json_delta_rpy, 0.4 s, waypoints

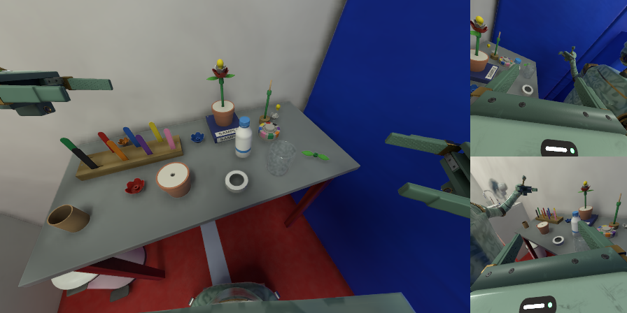R 315 -281 276, 48 88 -7, 88 -48 -4, 110. L 462 248 337, 5 -100 -7, -94 -7 32, 110. Base. Camera 175 -3 472, 65 -4 -76, -6 -100 0

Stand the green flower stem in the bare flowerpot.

{"right": {"position": {"x": 0.2, "y": -0.9, "z": -0.3}, "rotation": {"roll": 0.1, "pitch": 0.0, "yaw": 0.0}}, "left": {"position": {"x": 0.6, "y": -1.0, "z": -0.3}, "rotation": {"roll": 0.1, "pitch": 0.0, "yaw": 0.0}}, "base": {"forward": 10.3, "left": -48.2, "turn_left": 10.2}}
